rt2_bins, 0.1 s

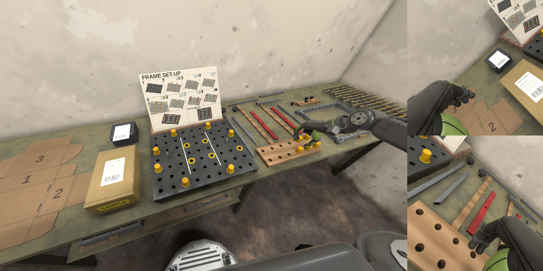R 437 -530 933, 0 1 -100, 98 22 0, 35, tips 15 22 124, 23 72 125, 6 72 125, -10 40 66, -21 39 59. L 301 430 1179, 0 0 -100, -100 0 0, 96, tips 15 12 123, 21 -106 124, 4 -106 125, -13 -107 122, -28 -104 102. Base. Head -10 45. Camera 100 -15 1390, 70 -12 -71, -18 -98 0

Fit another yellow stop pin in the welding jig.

0 129 121 120 129 128 126 163 128 128 128 128 128 128 128 128 128 128 128 128 128 128 128 128 128 128 128 128 128 0 128 128 128 128 128 128 128 128 128 128 128 128 128 128 128 128 128 128 128 128
